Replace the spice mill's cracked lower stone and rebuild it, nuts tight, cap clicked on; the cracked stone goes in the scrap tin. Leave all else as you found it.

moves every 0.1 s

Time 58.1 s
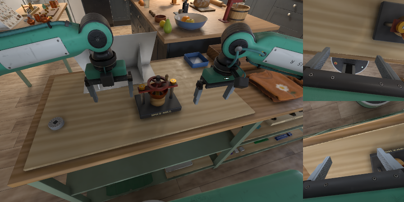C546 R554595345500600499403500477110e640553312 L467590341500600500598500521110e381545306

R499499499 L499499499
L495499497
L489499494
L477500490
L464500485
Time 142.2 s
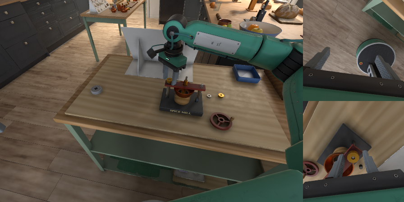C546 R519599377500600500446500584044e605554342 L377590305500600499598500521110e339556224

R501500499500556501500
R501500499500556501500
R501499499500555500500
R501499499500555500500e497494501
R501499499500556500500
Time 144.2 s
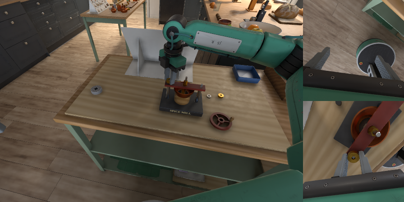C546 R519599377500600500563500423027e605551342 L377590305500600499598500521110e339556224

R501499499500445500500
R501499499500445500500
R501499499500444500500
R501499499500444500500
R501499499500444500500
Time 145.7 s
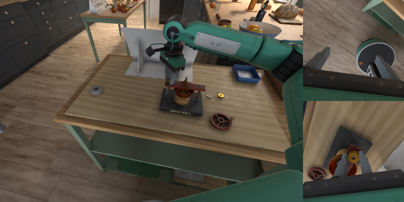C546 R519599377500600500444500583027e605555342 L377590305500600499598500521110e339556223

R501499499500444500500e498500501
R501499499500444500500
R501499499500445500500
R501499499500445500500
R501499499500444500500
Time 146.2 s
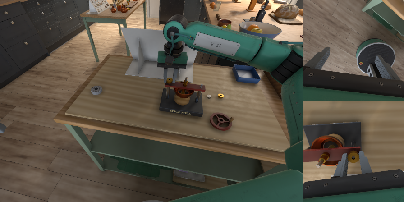C546 R519599377500600500400500496027e605556342 L377590305500600499598500521110e339556223

R501499499500444500500
R501499499500446500500e498500501
R501499499500455500500
R501499499500467500500
R501499499500482500500
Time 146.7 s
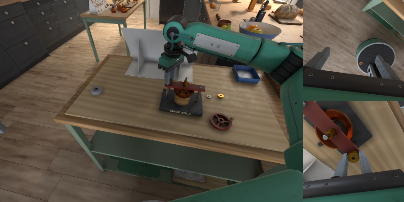C546 R519599377500600500438500422027e604557342 L377591305500600499598500521110e339556223

hold
hold
R501499499500512500517
R501499499500525500500
R501499499500539500500
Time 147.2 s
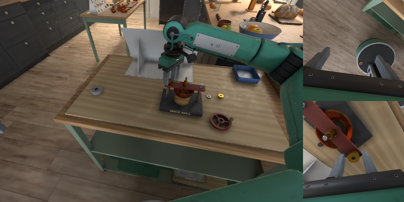C546 R519599377500600500429500430044e604557342 L377591305500600499598500521110e339556223

R501500499500550500500e500498500
R501500500500555500500
R501499500500556500500
R501499499500556500500
R501499499501556500500e499496500
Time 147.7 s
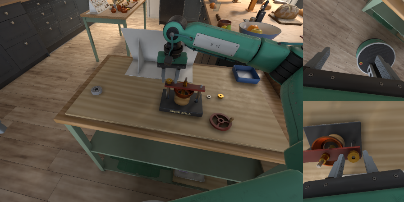C546 R519600377500600500400500509044e604557342 L377591305500600499598500521110e339556223

R501499499501556500500
R500499499500557501500
R501499499500557501500
R501500499500556500500
R501499499500556500500
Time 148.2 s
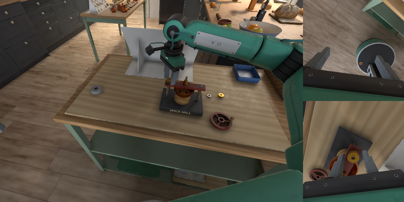C546 R519598377500600500456500590044e605554342 L377590305500600499598500521110e339556224

R501499499500556500500e500497500
R501499499500556500500
R501499499500556500500
R501500499500557501500
R501499499500557501500e499496500
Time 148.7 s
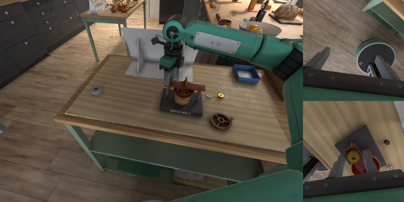C546 R519599377500600500563500578044e605554342 L377590305500600499598500521110e339556224

R501499499500556500500
R500499500501556500500
R501500499500556500500
R501499499500556500500
R501499499500556500500
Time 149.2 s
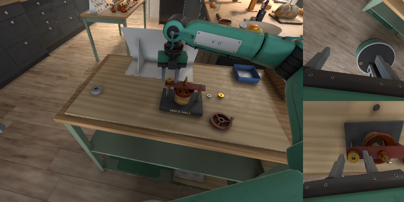C546 R519599377500600500599500487044e605552342 L377590305500600499598500521110e339556224

R501499499500554500500e500497500
R501499499500545500500
R501499499500531500460
R501500499500506500460
R501499499500482500465
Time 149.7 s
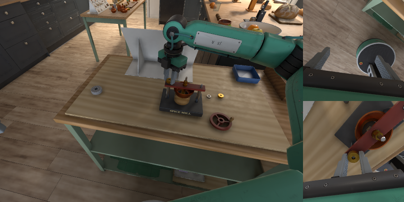C546 R519599377500600500570500429027e605552342 L377590305500600499598500521110e339556224

R501499500500463500500
R501499500500450500500
R501499500500445500500e498501501
R501499500500444500500
R501499500500444500500
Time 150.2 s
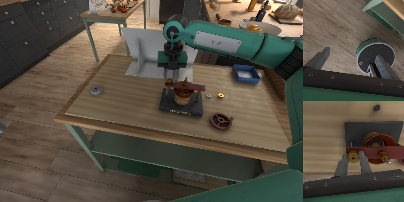C546 R519599377500600500600500509026e605552342 L377590305500600499598500521110e339556224

R501498500500444500500
R501498499501443500500
R501498499501443500500e500499500
R501498499500444500500
R501498499500444500500
